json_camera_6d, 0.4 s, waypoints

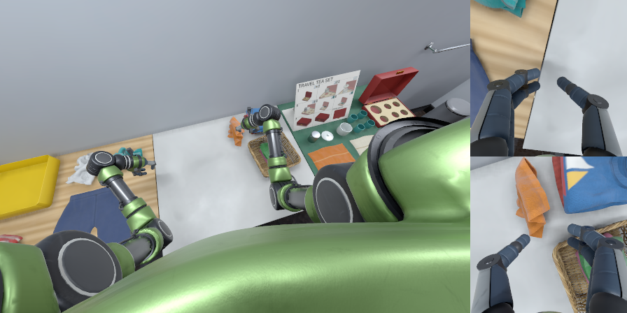R 66 -151 910, -6 11 99, 99 -12 7, 59, tips 0 -39 146, 12 37 146, -12 38 147. L -451 67 827, -4 31 95, 90 -41 17, 26, tips 0 22 146, 12 -21 147, -12 -21 147. Base. Camera 1682, 0 -44 -90
{"right": {"position": [0.066, -0.151, 0.910], "rotation": [-0.127, -0.987, 0.099, 0.990, -0.120, 0.072], "gripper": 0.059, "thumb": [0.000, -0.039, 0.146], "index": [0.012, 0.037, 0.146], "middle": [-0.012, 0.038, 0.147]}, "left": {"position": [-0.451, 0.067, 0.827], "rotation": [-0.441, -0.859, 0.261, 0.897, -0.409, 0.170], "gripper": 0.026, "thumb": [0.000, 0.022, 0.146], "index": [0.012, -0.021, 0.147], "middle": [-0.012, -0.021, 0.147]}, "base": [0.000, 0.000, 0.000]}

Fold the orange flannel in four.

{"right": {"position": [0.059, -0.164, 0.921], "rotation": [-0.544, -0.836, -0.069, 0.833, -0.548, 0.079], "gripper": 0.060, "thumb": [0.000, -0.039, 0.145], "index": [0.012, 0.038, 0.146], "middle": [-0.012, 0.037, 0.147]}, "left": {"position": [-0.451, 0.067, 0.827], "rotation": [-0.441, -0.859, 0.261, 0.897, -0.409, 0.169], "gripper": 0.027, "thumb": [0.000, 0.022, 0.146], "index": [0.012, -0.021, 0.147], "middle": [-0.012, -0.021, 0.146]}, "base": [0.000, 0.000, 0.000]}
